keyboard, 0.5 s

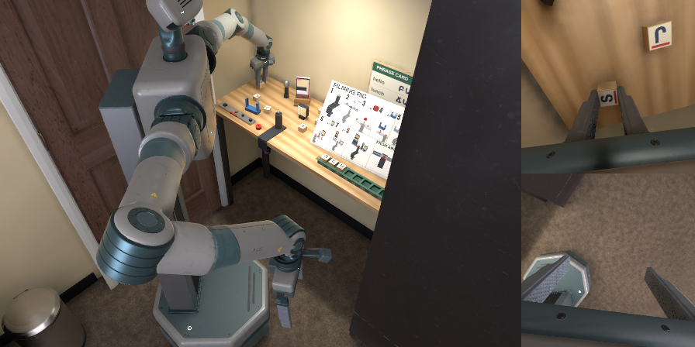R 44 964 522, 7 100 -2, -27 0 -96, 128. L -47 1211 1947, -10 98 14, -82 0 -57, 31. Base. Camera 1249, -3 70 71, 100 4 0

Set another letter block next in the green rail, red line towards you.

L> d24 r96 s58 x31
